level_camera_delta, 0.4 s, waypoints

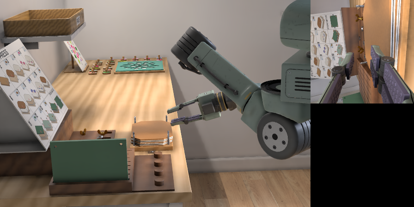R 47 499 1647, -95 29 10, 29 96 -7, 28. Base. Camera 587, -1 27 96, 100 3 0

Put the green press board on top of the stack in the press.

R433441425482537460500 B500500500
